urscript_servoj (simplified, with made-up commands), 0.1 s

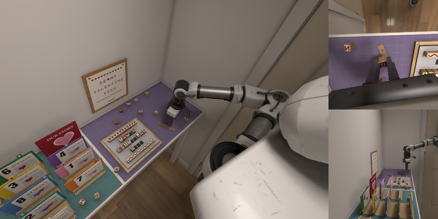R joints 81 104 -96 128 -82 77 19, 602 -115 76, 0 0 -100, -45 89 0, 19. Torso joints 612. Base. Camera 218 287 780, 50 -43 -75, -52 -85 14
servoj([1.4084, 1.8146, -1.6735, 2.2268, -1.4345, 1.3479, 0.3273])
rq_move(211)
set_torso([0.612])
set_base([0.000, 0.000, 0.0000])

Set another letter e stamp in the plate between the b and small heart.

servoj([1.2430, 1.7998, -1.6583, 2.2204, -1.4329, 1.3700, 0.1037])
rq_move(255)
set_base([0.000, 0.000, -0.0004])
